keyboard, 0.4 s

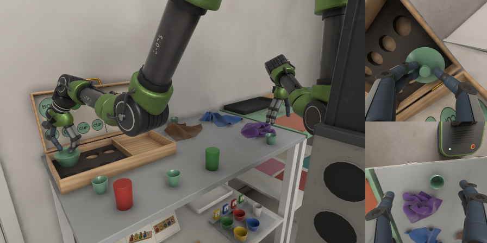R 426 317 974, 0 100 0, -79 0 -62, 126, tips 0 -75 146, 12 74 147, -12 74 147. L -431 356 764, 0 100 0, -98 0 17, 29, tips 0 23 145, 12 -23 146, -12 -22 146. Base. Camera 1290, 0 32 95, 100 1 0

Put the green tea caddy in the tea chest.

L> d4 r17 z17 thumb 0 7 0 index 0 -6 0 middle 0 -6 1
